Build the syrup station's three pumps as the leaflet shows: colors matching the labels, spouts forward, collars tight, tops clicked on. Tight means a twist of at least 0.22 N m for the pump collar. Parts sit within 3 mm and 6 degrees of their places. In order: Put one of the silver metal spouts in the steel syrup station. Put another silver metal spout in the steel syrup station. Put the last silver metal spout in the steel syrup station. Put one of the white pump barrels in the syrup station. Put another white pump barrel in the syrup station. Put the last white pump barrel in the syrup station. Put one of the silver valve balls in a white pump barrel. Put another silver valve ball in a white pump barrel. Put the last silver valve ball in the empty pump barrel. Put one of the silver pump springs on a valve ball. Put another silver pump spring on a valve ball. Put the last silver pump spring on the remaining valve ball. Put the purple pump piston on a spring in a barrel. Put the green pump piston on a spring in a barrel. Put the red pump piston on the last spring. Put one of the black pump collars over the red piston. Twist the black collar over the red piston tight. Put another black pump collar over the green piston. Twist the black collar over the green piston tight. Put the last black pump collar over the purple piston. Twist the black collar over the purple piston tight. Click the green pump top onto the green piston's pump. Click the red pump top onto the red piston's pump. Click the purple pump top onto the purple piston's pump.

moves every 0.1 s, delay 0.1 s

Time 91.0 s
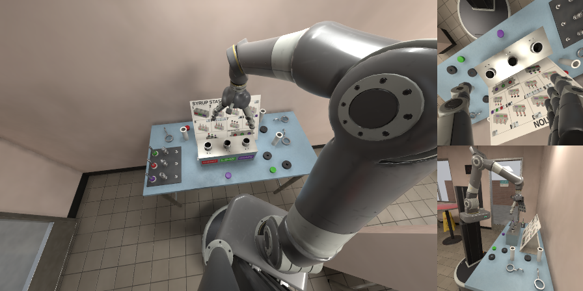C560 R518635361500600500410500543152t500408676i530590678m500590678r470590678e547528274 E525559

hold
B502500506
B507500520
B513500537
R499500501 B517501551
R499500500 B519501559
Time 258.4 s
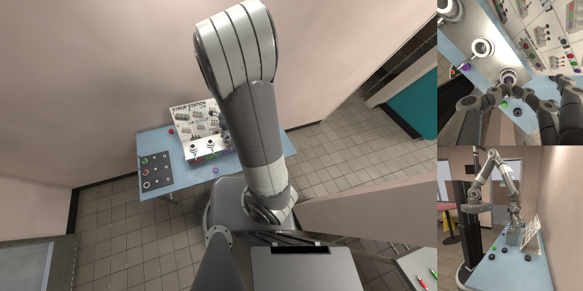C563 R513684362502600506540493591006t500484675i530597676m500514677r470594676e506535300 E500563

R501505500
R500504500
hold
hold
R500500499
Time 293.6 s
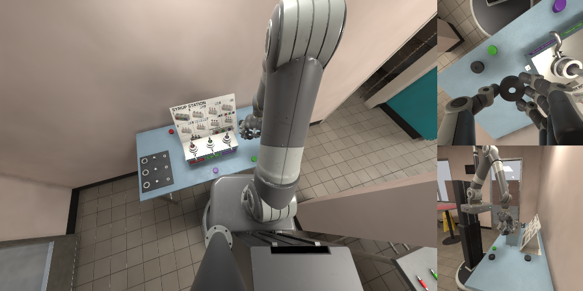C563 R548689362500600501404500529048t500468675i530525677m500539679r470524676e533535312 E500563

R462466493499478500500
R458474493499476500500
R457480493499474500500
R457485493499473500500
R456488493500472500500
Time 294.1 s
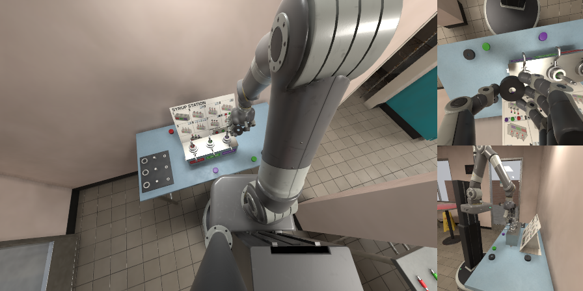C563 R527672358500600500401500487048t500468675i530525677m500539679r470524676e530527294 E500563

R456491493500471500500
R456494493500471500500
R456496493500472500500
R456496492499472500500
R456497492499472501500
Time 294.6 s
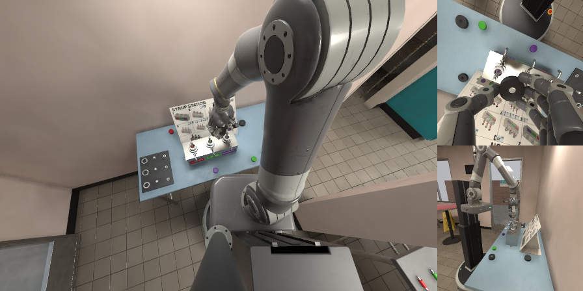C563 R502667354501600501423501437048t500468675i530525677m500539679r470524676e526526290 E500563

R455498492500472501500e487503502
R454500492500473501500e485504503
R453501491500475501500
R455504492500478500500
R458507493500481500500
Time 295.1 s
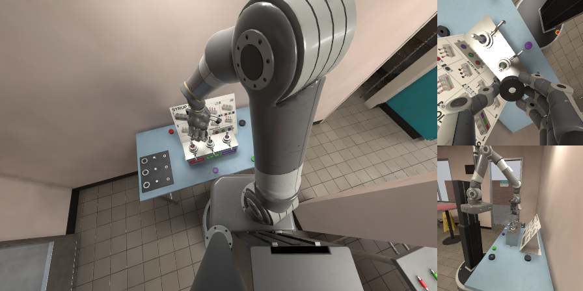C563 R477666350500600500465500406048t500468675i530525677m500539679r470524676e519528292 E500563

R467513494500485501500
R477517495500490501500
R489516498500495501500
R497511500500498501500
R501505500
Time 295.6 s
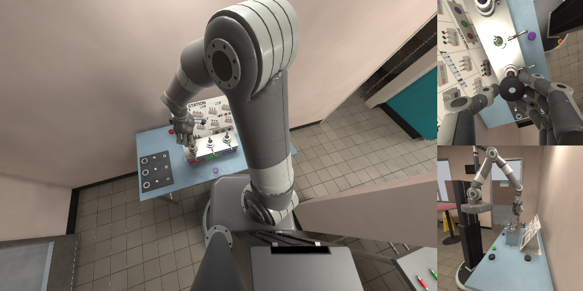C563 R461673347501600500490500401048t500468675i530525677m500539679r470524676e510533299 E500563

Ri500497499m500479495
hold
hold
hold
R500502501499500500500
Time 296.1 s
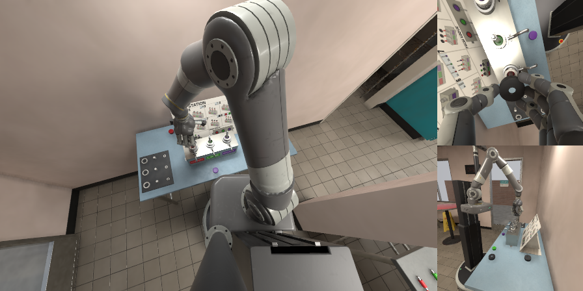C563 R461675347500600500490500400048t500467675i530524676m500539679r470524676e510534300 E500563

R500505501498500500500
R500506501498500500500
R500505501
R500505500
R500505499
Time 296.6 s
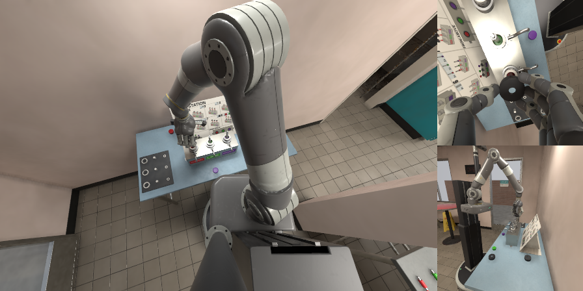C563 R461677347500600498491498400048t500467675i530524676m500539679r470524676e509535302 E500563

R500506500
R500506500
R500505500
R500505500
R500504500
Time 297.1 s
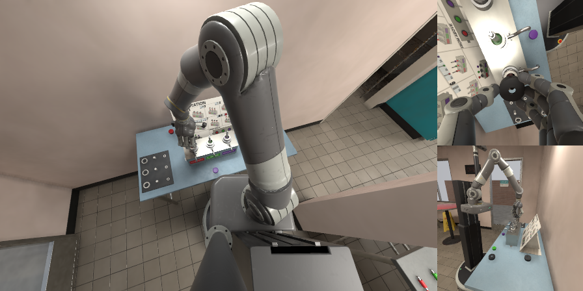C563 R461681347500600498491498400048t500467675i530524676m500539679r470524676e508537304 E500563

hold
hold
hold
R500506500
R500513500
R500519500
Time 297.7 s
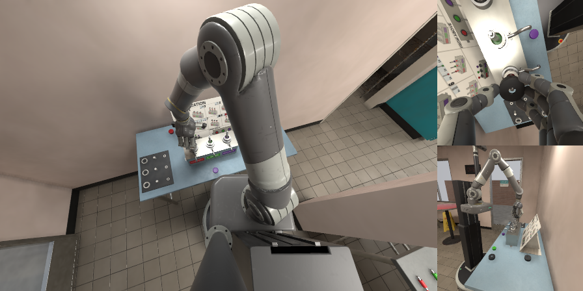C563 R461682347500600498490498400048t500467675i530524676m500539679r470524676e507538305 E500563

R500523500
R501522500
R500517500e490509506
R500512500
R500508500
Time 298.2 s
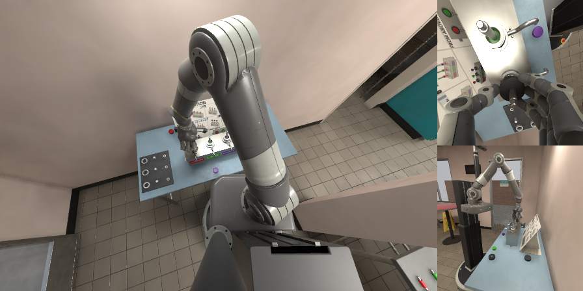C563 R461694347500600497490497401048t500467675i530524676m500539679r470524676e502543311 E500563

R501503500
hold
hold
R500501501500513500500
R501501501500529500500
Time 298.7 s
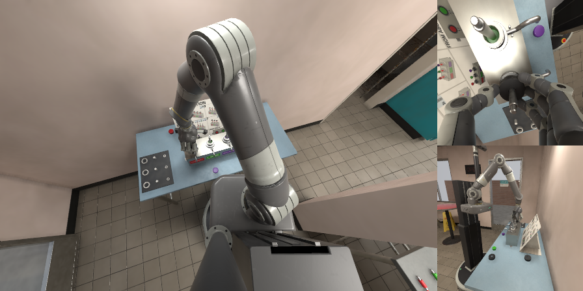C563 R461695347500600497490497400048t500467675i530524676m500539678r470524676e501544312 E500563

R501501500501541500500
R502501500501550500500
R502501500500554500500e485499485
R501501499500554500500
R501501499500554500500t500512497
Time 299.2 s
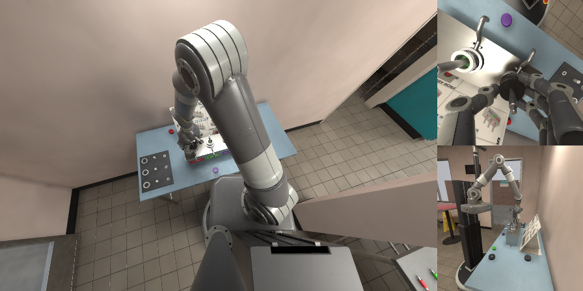C563 R461696347498600498422497437048t500467675i530524676m500539678r470524676e496543306 E500563

R501501499500554500500
R501501499500554500500
R500501498500554499500e480503480
R500501498500554499500
R500501498500554500500
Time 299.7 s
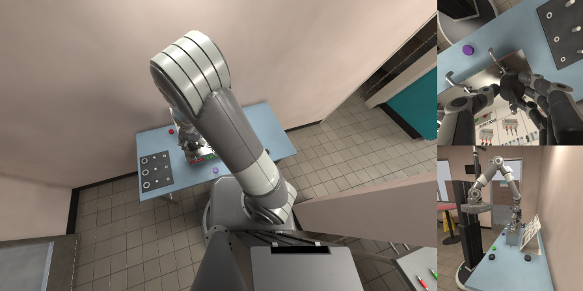C563 R462696346498600500406498535048t500467675i530524676m500538678r470524676e487544297 E500563

R499501499500554500500e479507480
R499501499500554500500
R499501499500554500500
R499501499500554500500e477514477
R498501499500554500500
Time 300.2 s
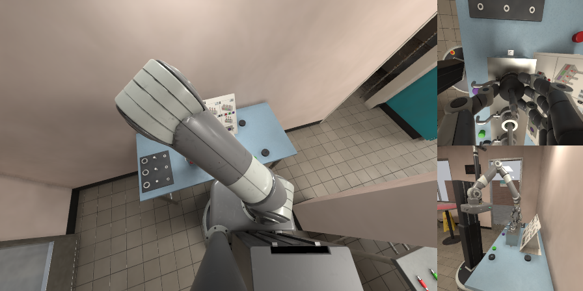C563 R462696345499600502482498598048t500467676i530524676m500538678r470524676e477547287 E500563

R498501500500554500500
R498501500500555500500
R498501501500555500500
R498502501500554500500e476524479
R499501501500554500500t500510498i500499500m500485497
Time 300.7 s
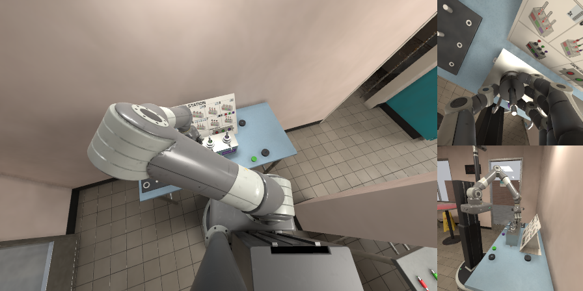C563 R460696345501600502576498565048t500467676i530524676m500538678r470524676e465556275 E500563

R499501502500554500500t500503499m500495499
R499502502500552500500t500499500i500501500m500501500r500501500
R499501502500544500500t500498500i500502500m500502500r500502500
R500501501500534500500e489519491
R500501500500519500500
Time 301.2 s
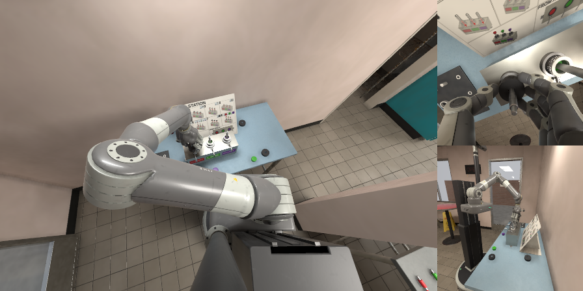C563 R460696346502600500596498474051t500465676i530524676m500540678r470525676e455569266 E500563

hold
R500500500
Rm500499500
Rt500496500i500505500m500503500r500505500
R500499500t500491500i500517501m500509500r500514501
Ri500517501m500510499r500515501
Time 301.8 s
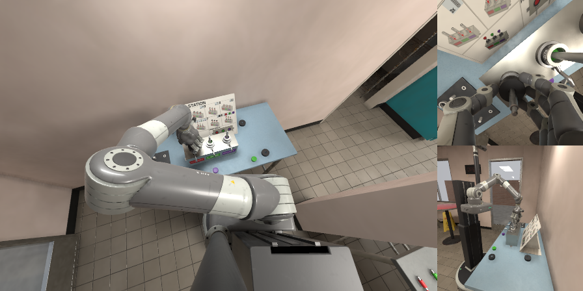C563 R460696346502600500591498458053t500464676i530527676m500541678r470526676e453572265 E500563

R500499500i500512501m500504499r500512501
R501499500500498500500i500504501m500498500r500506501
R502499500500486501500m500494500
R504500499500472502500m500494500
R503500499500459502500m500496500
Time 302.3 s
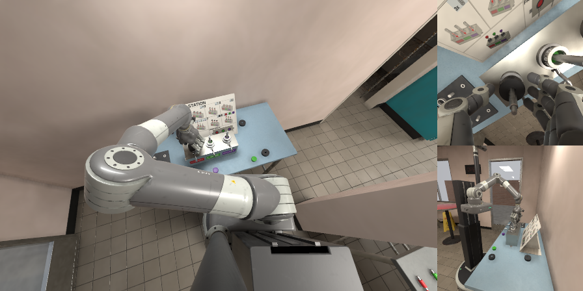C563 R460696346502600500594498467066t500456676i530542678m500546678r470541678e455570266 E500563

R502500500500450501500
R500500500500446500500e517479518
R500499500500445500500
R500499499500445500500
R501499499500445500500e518484518
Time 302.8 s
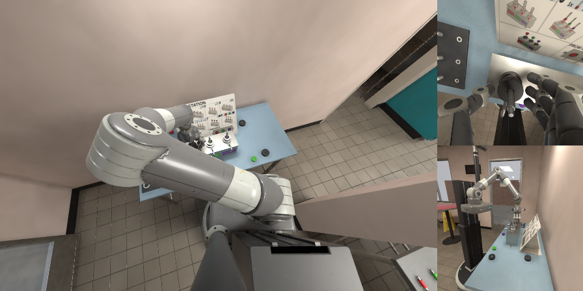C563 R461696346500600500582500557063t500456676i530542678m500542678r470542678e464558275 E500563

R501500500500446500500
R500500500499446500500
R500499500499445500500
R501499500500445500500
R501500500500446500500e517492516
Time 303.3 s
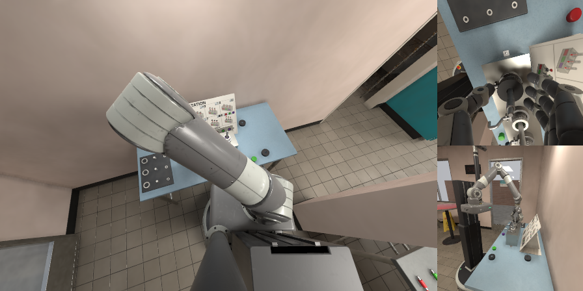C563 R461696346500600500489500599063t500456676i530542678m500542678r470542678e475549286 E500563

R501500500500446500500
R501500501500446500500
R501499501500446500500
R500499500500446500500e515496515
R500500500500445500500
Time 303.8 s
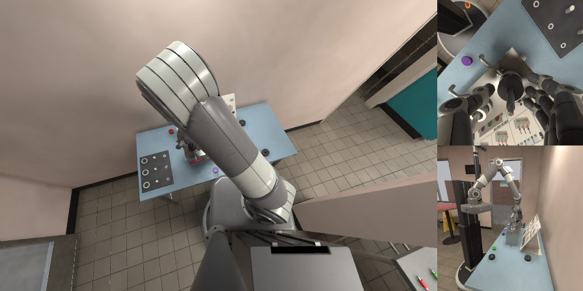C563 R461696346500600500408500539063t500456676i530542678m500542678r470542678e485545296 E500563

R500500500500446500500
R500500501500446500500
R500500501500446500500e513499514
R500500500500446500500
R500500500500445500500
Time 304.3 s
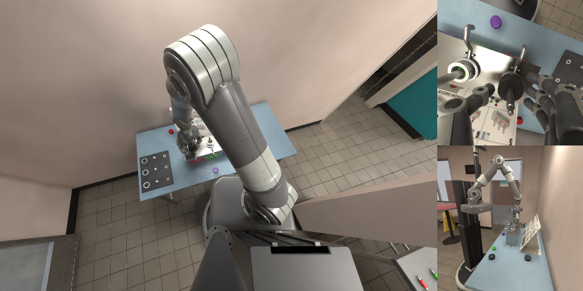C563 R461696346500600500422500438062t500456676i530542678m500542678r470542678e494543304 E500563

R500500501500447500500t500504500i500496500m500496500r500496500
R500501500500456500500t500505500i500495500m500495500r500495500e510502511
R500502500500467500500i500495500r500495500
R500502499500481500500t500505500i500495500m500495500r500495500
R500501500t500505500i500495500m500495500r500496500
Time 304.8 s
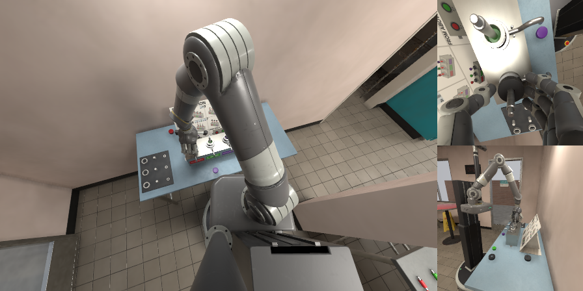C563 R461697346500600500501500400055t500460676i530538678m500538678r470538678e501544311 E500563

Rt500503500i500498500m500499500r500499500
R500500500500503500500t500507498i500497499m500496499r500497499
R500500500500514500500t500511497i500496499m500494499r500496499
R500500500500528500500t500509498
R501500500500542500500t500510498i500495499m500491499r500495499
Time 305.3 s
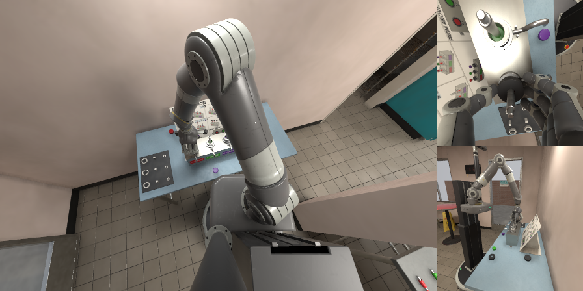C563 R461697346500600500497500400049t500464675i530533678m500537678r470533677e500544311 E500563

R501500499500551500500t500508499e484500485
R500500499500555500500t500507499i500498500m500492499r500498500
R500500499500555500500t500505499i500500501m500493499
R500500499500555500500t500503500i500502501m500494500r500502501
R500500499500555500500t500502500m500495500
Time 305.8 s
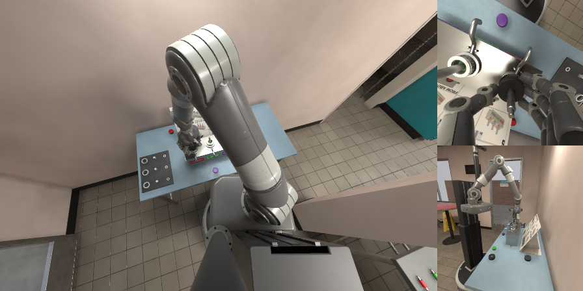C563 R461697346500600500417500445048t500465675i530529677m500537678r470529677e493544304 E500563

R499500499500554500500t500501500i500502500m500496499r500503501e481504483
R499500500500555500500i500502500m500496499
R500501500500555499500i500502500
R500501500500554500500t500502499
R500500500500554500500t500502500m500497500r500501500e482507482
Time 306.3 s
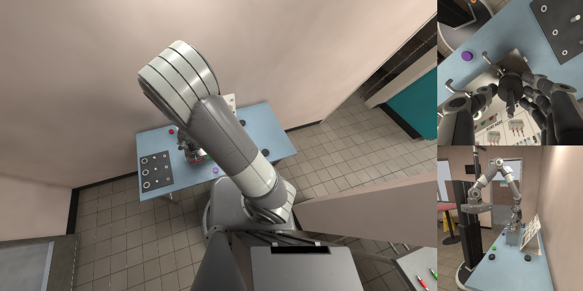C563 R461697346500600500412500547050t500463676i530532678m500536678r470532678e483546295 E500563

R500500499500555500500
R499501499500554500500t500504499m500496499r500499500
R500501500500554500500i500499500r500499500
R500500500500555500500e479513480
R500500500500555500500
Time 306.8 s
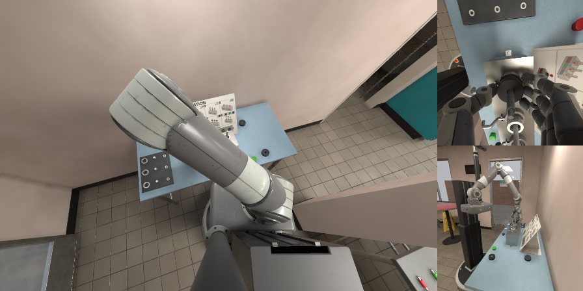C563 R461697346500600500498500600049t500463676i530532678m500536678r470532678e474550286 E500563

R500500500500555500500
R500500501500555500500
R500500501500554499500t500503500e479521478
R500500500500554499500
R500501500500555500500
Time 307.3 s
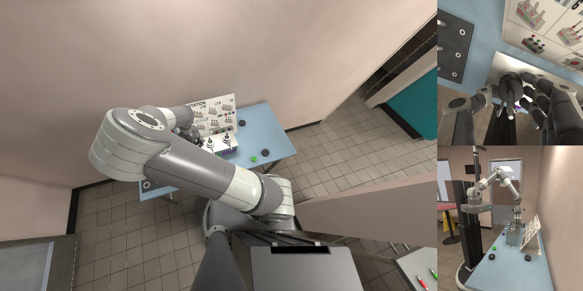C563 R461697346500600500587500550049t500463676i530532678m500536678r470532678e462560274 E500563

R501501501500553500500
R501500501500545500500t500502500i500501500m500496500r500501500
R500500500501534500500
R500500500501519500500t500501500m500497500e493511491
R501500500500506500500
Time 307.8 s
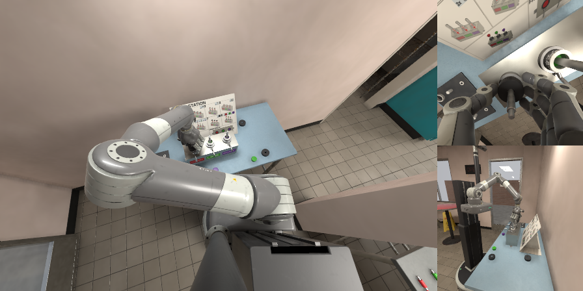C563 R461697346500600500593500463050t500464676i530532678m500537679r470532678e455570266 E500563

R500501500
hold
Rm500498500
R500500500t500501500m500499500
R500499500t500499500i500501500m500501500r500501500
Rt500497500i500503500m500502500r500503500
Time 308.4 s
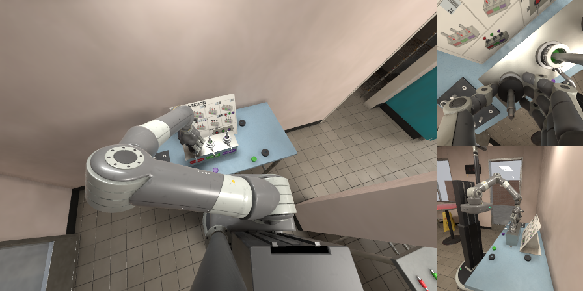C563 R461697346500600500591500458050t500463676i530532678m500537679r470532678e454572265 E500563

R500499500500498500500t500496500i500504500m500504500r500504500
R500499500500486500500t500495500i500505500m500505500r500505500
R501499500500472500500t500494500i500507500r500507500
R501498500500459500500i500506500m500502500r500506500
R501499499500449500500
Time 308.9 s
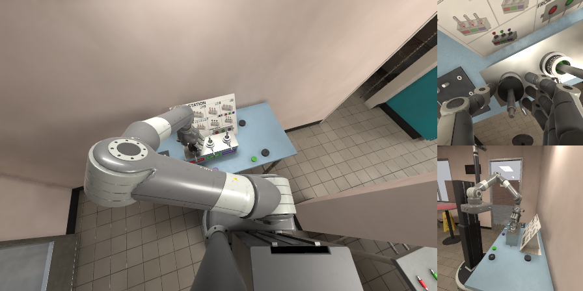C563 R461697346500600500599500488061t500458676i530539678m500542679r470539678e456568267 E500563

R500500499500446500500m500500499e517480517
R500500500500445500500
R500499500500445500500
R501499500500446500500
R501499499500446500500e518485518
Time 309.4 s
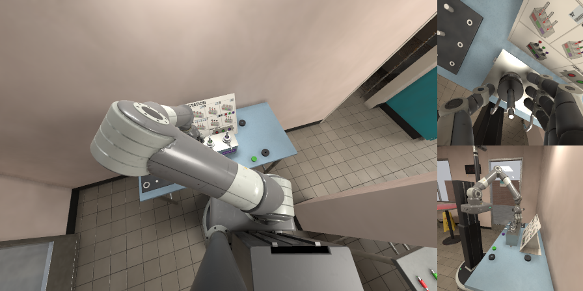C563 R461696346500600500560500580063t500456676i530541678m500542678r470542678e466556277 E500563

R500499499500446500500
R500500500500445500500
R501500501500445500500
R501499501499446500500e517492517
R501499500499446500500
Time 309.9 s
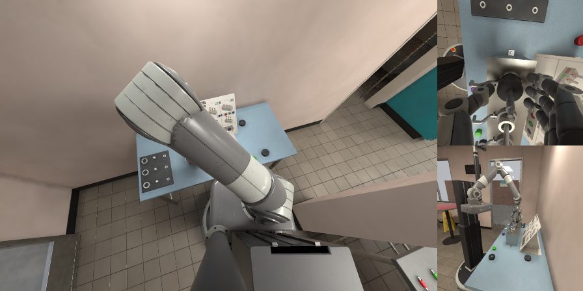C563 R461697346500600500458500591063t500456676i530542678m500542678r470542678e477548288 E500563

R501500500500446500500
R501500500500446500500
R500500500500446500500
R500499500500446500500e514496514
R500500501500445500500
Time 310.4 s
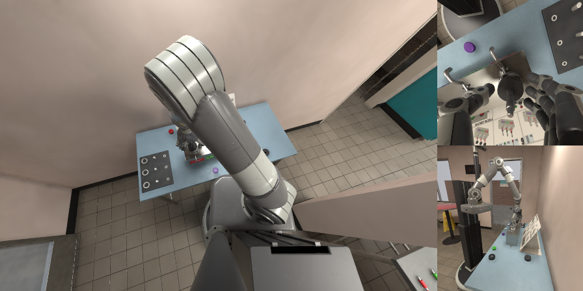C563 R461696346500600500400500507063t500456676i530542678m500542678r470542678e487545298 E500563

R500500500500446500500
R500500501500446500500
R500500501500446500500
R500500500500445500500e514500513
R500500500500447500500t500505499i500496500m500496500r500496500
